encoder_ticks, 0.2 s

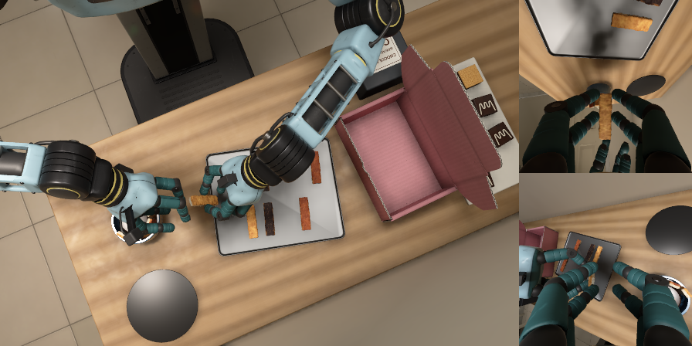R joints 86 60 -89 125 -107 56 -24, 478 -101 191, 41 42 -81, 15 -91 -40, 19, tips 19 -17 131, 19 18 131, -19 18 131, -19 -17 131. L joints 53 27 -57 98 -104 75 49, 474 -25 139, 2 -59 -81, 99 -9 10, 15, tips 19 16 131, 19 -15 131, -19 -16 131, -19 16 131. Torso joints 751. Base. Camera 572 14 1060, -12 6 -99, 36 93 1
3023,2727,1036,3471,829,2680,1778,19,19,-17,131,19,18,131,-19,18,131,-19,-17,131,2647,2353,1404,3161,869,2902,2611,15,19,16,131,19,-15,131,-19,-16,131,-19,16,131,751,0,0,2048

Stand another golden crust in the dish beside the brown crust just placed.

3016,2704,1063,3457,823,2663,1908,20,19,-18,131,19,18,131,-19,18,131,-19,-18,131,2634,2350,1428,3149,897,2896,2675,15,19,16,131,19,-15,131,-19,-13,130,-19,13,130,751,0,0,2048
